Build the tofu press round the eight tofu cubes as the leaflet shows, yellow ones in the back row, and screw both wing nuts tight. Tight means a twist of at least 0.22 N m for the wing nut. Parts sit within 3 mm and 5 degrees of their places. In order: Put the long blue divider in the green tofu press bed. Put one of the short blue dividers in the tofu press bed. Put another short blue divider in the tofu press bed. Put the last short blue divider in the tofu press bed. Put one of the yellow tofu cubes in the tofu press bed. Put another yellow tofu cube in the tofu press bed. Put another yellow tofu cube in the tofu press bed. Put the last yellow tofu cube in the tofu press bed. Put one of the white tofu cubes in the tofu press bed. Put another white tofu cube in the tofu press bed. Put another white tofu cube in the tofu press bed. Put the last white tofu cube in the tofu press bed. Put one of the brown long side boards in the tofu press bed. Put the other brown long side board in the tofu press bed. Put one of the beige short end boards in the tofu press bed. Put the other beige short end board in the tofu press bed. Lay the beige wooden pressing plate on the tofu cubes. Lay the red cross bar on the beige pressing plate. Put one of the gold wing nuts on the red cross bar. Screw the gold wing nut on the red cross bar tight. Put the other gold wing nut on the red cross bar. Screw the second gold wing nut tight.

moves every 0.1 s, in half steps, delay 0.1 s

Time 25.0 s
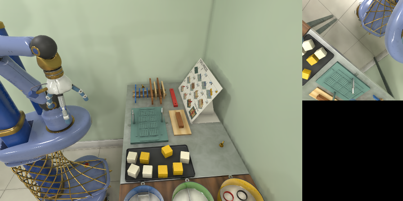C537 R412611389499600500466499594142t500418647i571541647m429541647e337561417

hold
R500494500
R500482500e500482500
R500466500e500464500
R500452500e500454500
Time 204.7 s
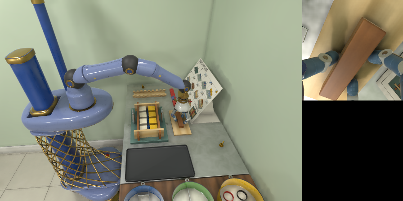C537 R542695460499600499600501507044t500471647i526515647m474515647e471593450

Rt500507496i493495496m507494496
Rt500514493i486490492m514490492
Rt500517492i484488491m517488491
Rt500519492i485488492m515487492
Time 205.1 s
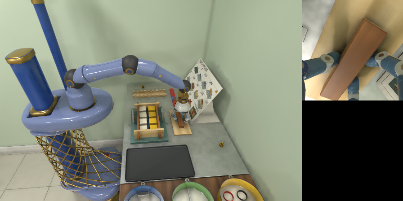C537 R542695460499600499600501507035t500472646i520514645m480514645e471593450

Rt500521492i491488495m509487495
Rt500520492i494487496m506487496
Rt500519493i496487497m505486496
Rt500519492i496486496
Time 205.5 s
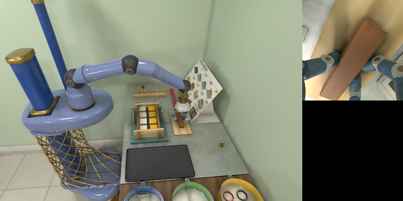C537 R542695460499600499600501507028t500473646i514513643m486513643e471593450

R500494500m504485495
R500474500
R500448500t500520491i497486495m503485495e489472490
R500418500
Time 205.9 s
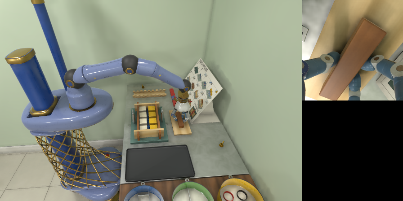C537 R542694460499600499600501507028t500472647i514512644m486512644e471592450

R499398498t500521491i499486496m502485495
R494388500
R481390499
R454406498i500486497m501485496
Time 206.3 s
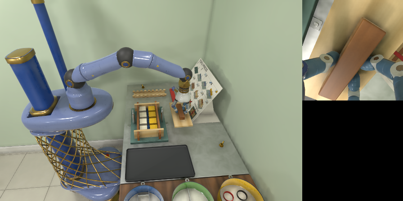C537 R541675460500600499600500507028t500471647i514511643m486511643e467582449

R426426495
R403456493
R393480493t500521492i489491493m511491493
R388494492
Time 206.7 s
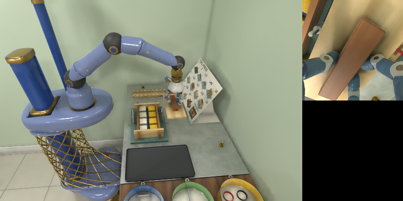C537 R528659459500600499600500507028t500471647i515511644m485511643e454563447

R386498493
R384500491
R388506492501500504500i494489495m506488495e433454497
R414534494
